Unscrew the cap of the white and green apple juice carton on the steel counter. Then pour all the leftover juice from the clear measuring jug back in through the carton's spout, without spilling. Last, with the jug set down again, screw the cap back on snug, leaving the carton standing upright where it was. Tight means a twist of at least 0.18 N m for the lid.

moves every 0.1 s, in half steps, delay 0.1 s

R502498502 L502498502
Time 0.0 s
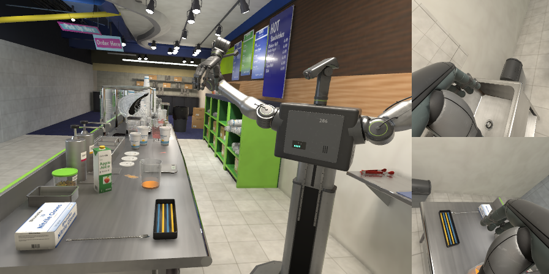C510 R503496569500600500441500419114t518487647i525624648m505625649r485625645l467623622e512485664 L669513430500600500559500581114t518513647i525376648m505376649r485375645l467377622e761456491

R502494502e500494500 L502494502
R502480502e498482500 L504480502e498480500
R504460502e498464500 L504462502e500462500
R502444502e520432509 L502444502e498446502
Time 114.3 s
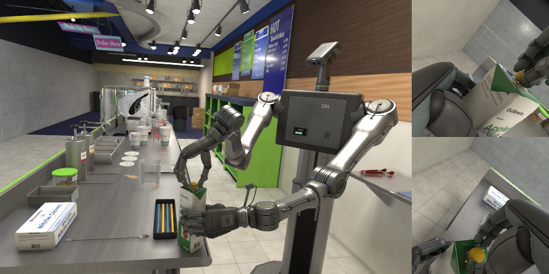C510 R492576451500600500401499484033t518531647i525581649m505583649r486583645l468585630e541570524 L494602452432525569571501570061t518483648i525405649m505404649r485404645l467394630e620577478

R503506508t501512497i500494499m500496499r500495500l500495500
R502508510503474499500t499493501i500505501m500501500r500502500l500502500
R502508510501434498500t499490502i500507502m500503501
R501504507500398500500t498489503i500507502
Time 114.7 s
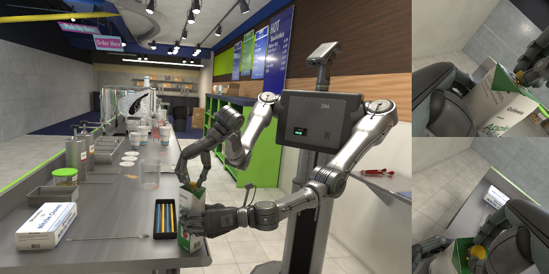C510 R493576452500600501402500482022t519537646i525576648m505579648r486579645l467581630e541571524 L493602452432525569571501570061t518483648i525404649m505404650r485404645l467394630e620577478

R500500504500380500500t499495501i500502500
R501496503498374499500t500501500
R503496504498374499500i500499500
R504496502498374499500
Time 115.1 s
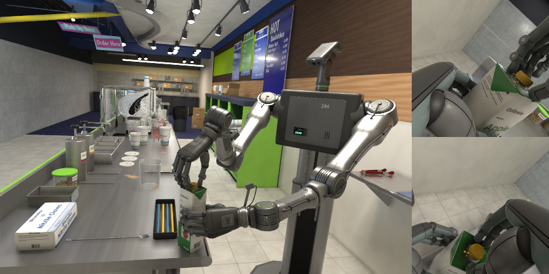C510 R492577453500600502429501429036t518527648i525582649m505581649r486582645l467584630e531575534 L494602452432525569571501570061t518483648i525404649m505404650r485404645l467394630e621577478

R503496504498376499500
R503498504499378497500
R503498504497382496500
R504498502497388496500
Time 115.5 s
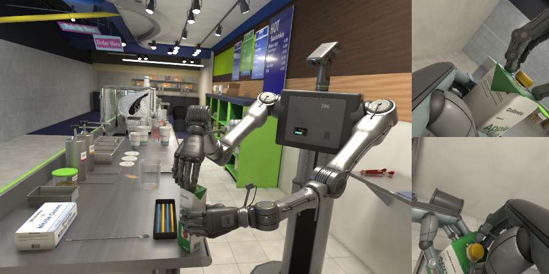C510 R492577453498600502492502400034t518529648i525582649m505581649r486582645l467584630e518570542 L494602452432525569571501570061t518483648i525404649m505404650r485404645l467394630e621577478

R502498501497410496500
R502498501499434497500
R504498502499454497500
R504498502500464500500i501499499
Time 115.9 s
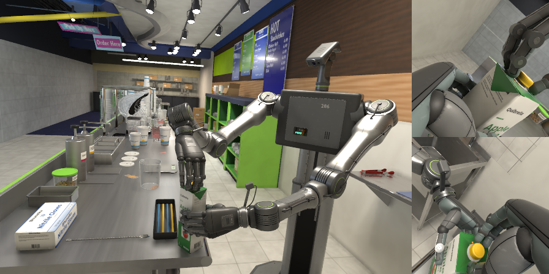C510 R492577453499600500545501411034t518529648i525582650m505581649r486582645l467584630e513560540 L494602452432525569571501570061t518483648i525405649m505404649r485404645l467394630e621577478

R504498502500466500500
R504498502500468500500
R504498502500468500500
R504498502500468500500i499501501m500501500
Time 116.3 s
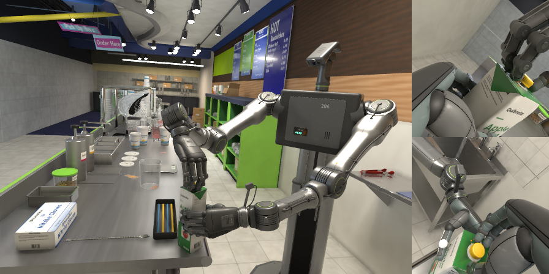C510 R492577453499600500562500422034t518529648i526581649m505581649r486582645l467584630e512555537 L494602452432525569571501570061t518483648i525405649m505404649r485404645l467394630e621577478

R504496502500464500500
R504498502500458500500
R504498502500454500500
R504498502502452501500
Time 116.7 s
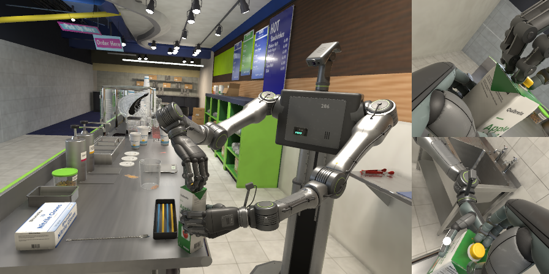C510 R492577453500600499577500436035t518530648i525582649m505582649r486582645l467584630e512548534 L494602452432525569571501570061t518483648i525405649m505404649r485404645l467394630e621577478

R504498502502452501500
R504498502502458501500
R505498503
R506498505499488502500i501499499
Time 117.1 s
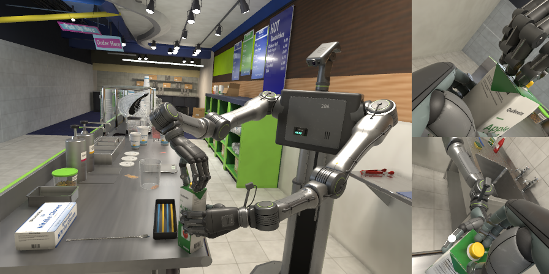C510 R492577452500600500591500459035t518530648i524582650m505582649r486582645l467584630e514536526 L494602452432525569571501570061t518483648i525405649m505404649r485404645l467394630e621577478

R506498505499496502500
Rt500504500i500496500m500497500r500496500l500497500
Rt500506500m500495500r500494500l500495500
hold
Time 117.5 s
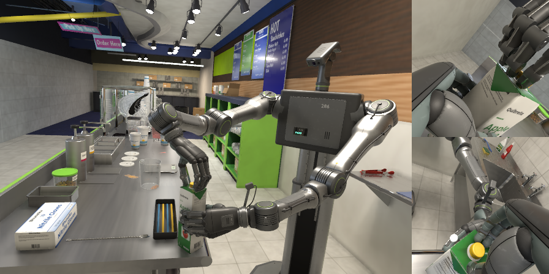C510 R492577452500600500593500464033t518530648i525581649m505582649r486581645l467584630e514533525 L494602452432525569571501570061t518483648i525405649m505404649r485404645l467394630e621577478

Rt500505500i500494500m500495500r500494500l500495500
Rt500505500i500494500m500495500r500494500l500495500
Rt500505500i500493500m500495500r500494500l500494500
Rt500500499i500497499m500495500r500494499l500494500
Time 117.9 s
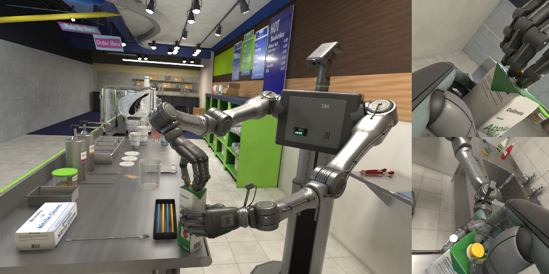C510 R492577452500600500593500464023t518536648i525578650m505575649r486573645l467577630e514532525 L494602452432525569571501570061t518483648i525405649m505404649r485404645l467394630e620577478

Rt500499499m500495500r500494499l500494500
Rt500507498i500493498m500499499r500497500
Rt501520495i499488497m500498498
Rt503531490i499483495m500495497
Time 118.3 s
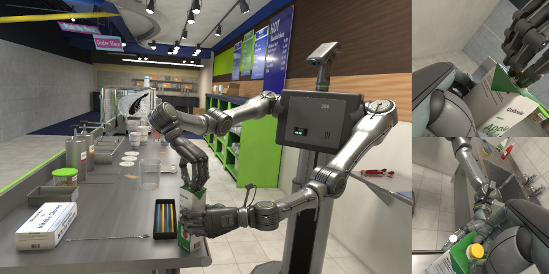C510 R492577452500600499593500464021t518535648i525576649m505571649r486566644l467570630e514532525 L493602452432525569571501570061t518483648i525404649m505404649r485404645l467394630e620577478

Rt504533488i499480494m500493497
R505500504499508502500i499479493m500492497
R505500503499522502500
R506500505499538502500m501493497
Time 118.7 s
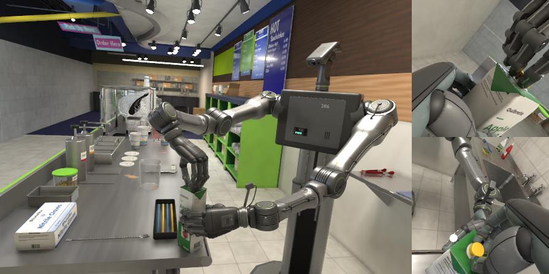C510 R492577452500600500593500464017t517539648i525577650m504571648r486567645l467570630e514532525 L494602452432525569571501570061t518483648i525405649m505404649r485404645l467394630e621577478

R506500505500548500500
R507500504500560500500
R505500503500570500500
R506500501500580500500
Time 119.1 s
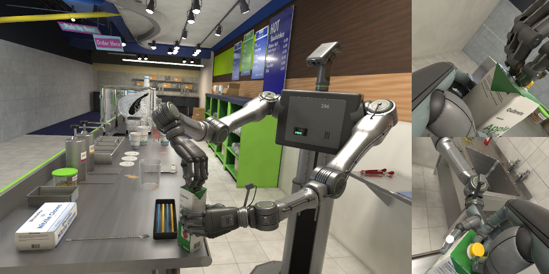C510 R492577453500600500582500443017t515540648i526576650m505572649r486567645l467570630e512545531 L494602452432525569571501570061t518483648i525405649m505404649r485404645l467394630e621577478

R506500501500588500500
R506500501499596502500t508530488
R506500501499604502500
R504500500499610502500
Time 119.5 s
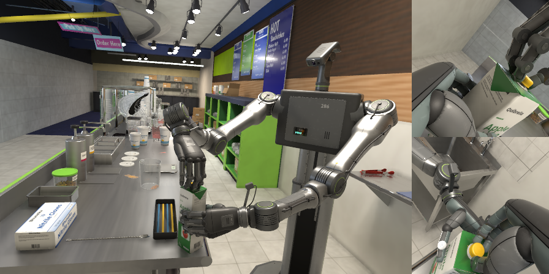C510 R492577453500600501547501412017t515539648i526576650m505572649r486567645l467570630e512559540 L494602452432525569571501570061t518483648i525404649m505404649r485404645l467394630e621577478

R504500500499614502500
R504500500499618502500
R504500500499622502500
R503500499499618502500
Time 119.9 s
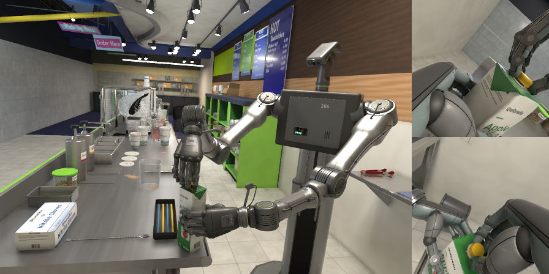C510 R492577453500600501487501401017t517539648i526576650m505572649r486567645l467570630e518571543 L494602451432525569571501570061t518483648i525404649m504404650r485404645l467394630e620577478

R503500499499596502500t508531488
R502500501502572501500
R504500502502556501500
R502500501504550502500 Lt501465492i500522497m501514497
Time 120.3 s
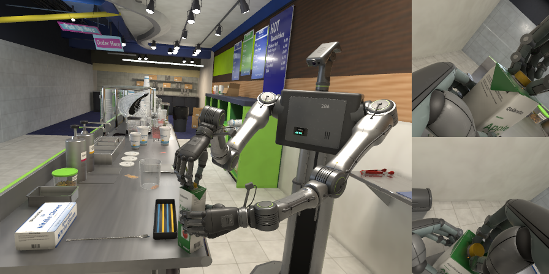C510 R493577453501600499436500424017t516539648i526575650m505572649r486567645l467570630e529576537 L493602451432525569571500570061t518483648i525404649m504404650r485404645l467394630e620577478

R504500502504548502500
R502500501502548501500t511531488
R501500503502548501500
R501500503502544501500
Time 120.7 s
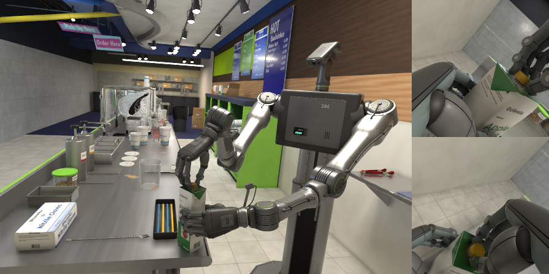C510 R493577453500600500418500443016t514539648i526575650m505572649r486567645l467570630e534576532 L493602452432525569571500570061t518483648i525404649m505404650r485404645l467394630e620577478

R502500501502534501500t513532487m500491496
R502500501
R501500503502512501500t515532487
R501500503502508501500
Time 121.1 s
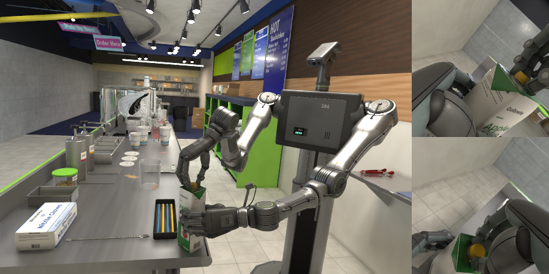C510 R493577453500600500408500460016t513539648i527574649m504573649r486567645l467570630e538575529 L493602452432525569571500570061t518483648i525404649m505404650r485403645l467394630e620577478

R501500503502508501500t517532487
R501500503502508501500
hold
R502500501501506498500
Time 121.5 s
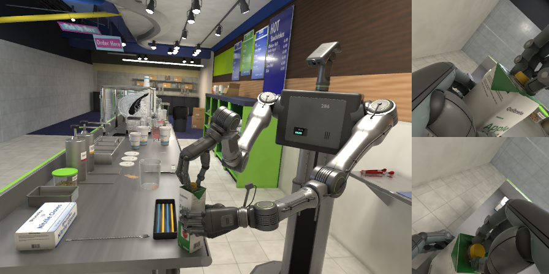C510 R493577453500600500407500463016t513539648i527574649m504572649r486567645l467570630e538574528 L493602452432525569571500570061t518483648i525404649m505404650r485403645l467394630e620576478

Rt518532487
R499500502
hold
R504498502500500500500t519533486
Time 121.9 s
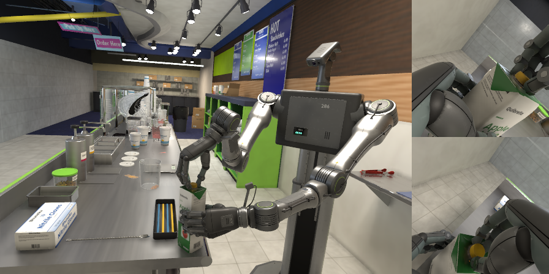C510 R493577453500600500407500464016t514539648i527574649m504572649r486567645l467570630e538574528 L494602452432525569571500570061t518483648i525404649m505404650r485403645l467394630e620576477

hold
hold
hold
hold
